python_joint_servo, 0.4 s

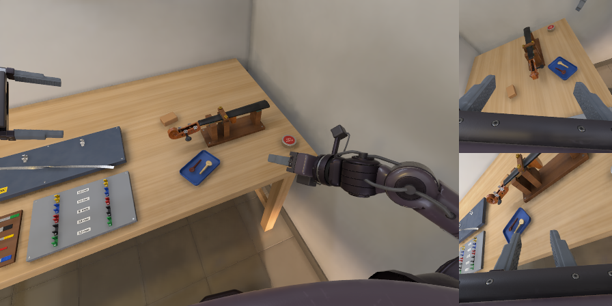R joints -37 59 19 134 -32 -14 -76, 446 -218 151, 70 46 -55, 8 -81 -58, 40. L joints 122 71 -125 89 -33 57 -146, 562 272 322, 24 -85 -47, -90 -1 -43, 110. Torso joints 731. Camera 126 -15 635, 60 -13 -79, -20 -98 0
right.servo_j([-0.652, 1.025, 0.324, 2.337, -0.564, -0.250, -1.330])
right.gripper.move(0.040)
left.servo_j([2.135, 1.247, -2.182, 1.546, -0.580, 0.987, -2.554])
left.gripper.move(0.110)
torso.move(0.731)

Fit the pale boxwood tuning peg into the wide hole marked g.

right.servo_j([-0.111, 0.977, -0.158, 2.244, -0.638, -0.461, -1.237])
right.gripper.move(0.027)
left.servo_j([2.141, 1.249, -2.182, 1.548, -0.585, 0.988, -2.554])
torso.move(0.729)
